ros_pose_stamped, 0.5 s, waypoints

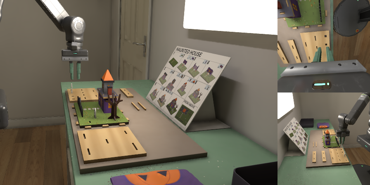R 455 60 122, 0 -1 -100, -99 17 0, 16. Base. Camera 165 -1072 366, 46 85 -26, 88 -47 4
pose: {position: {x: 0.4546, y: 0.0595, z: 0.1217}, orientation: {x: 0.644, y: -0.765, z: 0.002, w: 0.004}}
gripper: {position: 0.0160}
base: {forward: 0.0000, left: 0.0000, turn_left: 0.000}

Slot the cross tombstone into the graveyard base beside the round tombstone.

pose: {position: {x: 0.4556, y: 0.1348, z: 0.0963}, orientation: {x: 0.645, y: -0.764, z: -0.001, w: 0.001}}
base: {forward: 0.0000, left: 0.0004, turn_left: 0.000}
